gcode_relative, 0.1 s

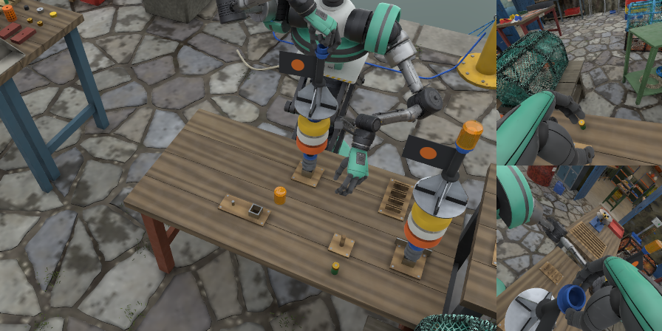R 367 77 644, 0 0 -100, -18 98 0, 33, tips 15 23 124, 24 72 125, 6 70 125, -10 40 66, -21 39 60. L 610 257 311, 23 -36 -91, -86 -51 -1, 44, tips 15 -18 125, 24 -76 126, 6 -77 126, -10 -40 66, -21 -39 59. Base. Camera 1598 433 1523, -58 -30 -76, -44 90 -2

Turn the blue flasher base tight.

T1 G91 G1 X-0.5 Y0.1 Z-0.2 A-0.1 B-0.1 C0.2 S16.6
T2 G91 G1 X0.0 Y0.0 Z0.0 A0.0 B0.0 C0.0 S43.8
